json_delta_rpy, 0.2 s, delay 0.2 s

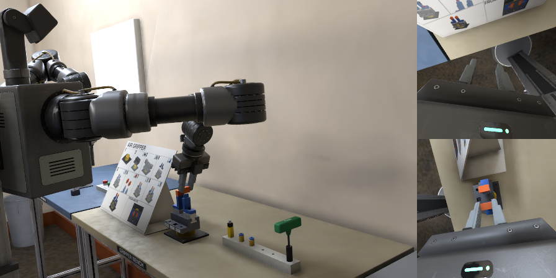R 450 -206 164, 10 41 -91, 97 -24 0, 24. L 370 183 227, 0 0 -100, -71 -70 0, 44. Base. Camera -523 -1140 500, 76 64 -14, 64 -77 -7

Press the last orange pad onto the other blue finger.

{"right": {"position": {"x": 0.0, "y": 0.3, "z": -5.2}, "grip": 0.00}}
